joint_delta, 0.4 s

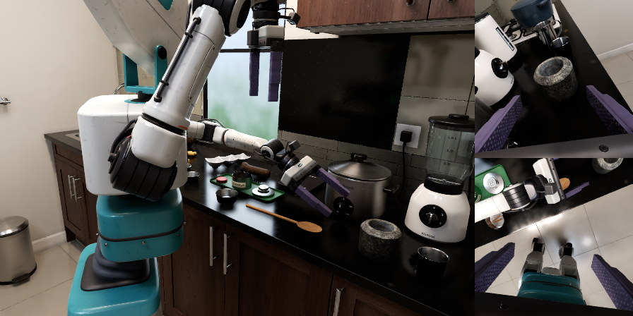R joints 154 -4 -119 59 -21 103 -126, 371 30 432, 0 0 -100, 0 -100 0, 128. L joints 71 35 -83 97 -121 27 4, 598 -33 118, 53 -71 -47, -85 -49 -22, 107. Torso joints 391. Base. Camera 45 -776 511, 29 91 -29, 95 -30 2

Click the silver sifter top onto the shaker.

R500499500499500501500500 L628645442599735678219476 B500500500
